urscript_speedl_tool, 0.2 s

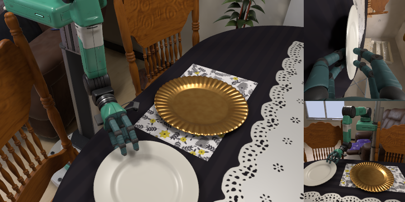R -55 609 530, 45 30 -84, 14 -95 -26, 13, tips 18 -24 147, 18 5 146, -18 4 146, -18 -25 147. Camera 670, 1 63 77, 100 -1 0

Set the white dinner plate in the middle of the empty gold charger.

speedl(in_tool([0.002, 0.020, -0.004, -0.23, 0.00, -0.02]), a=5)
rq_move(255)
set_thumb([0.000, 0.119, -0.066])
set_index([0.000, -0.147, -0.117])
set_middle([0.000, -0.145, -0.123])
set_ring([0.000, 0.159, -0.101])
